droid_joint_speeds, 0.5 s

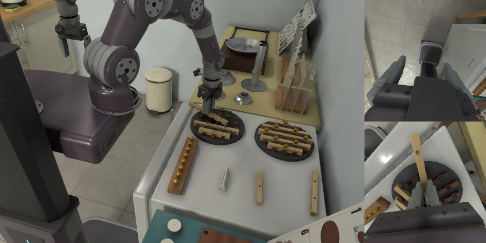R joints 27 37 55 57 0 31 92, 436 -381 51, 0 0 -100, 88 -47 0, 13. L joints -7 19 12 119 0 30 7, 387 147 231, 0 0 -100, 0 -100 0, 94. Torso joints 831. Base. Camera -475 -504 704, 76 19 -62, 27 -96 3

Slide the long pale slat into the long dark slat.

[0.05, -0.11, -0.02, 0.07, -0.02, 0.09, -0.20, 1.00, 0.00, 0.00, 0.00, 0.00, 0.00, 0.00, 0.00, 0.00, 0.000, 0.000, 0.000, 0.000]
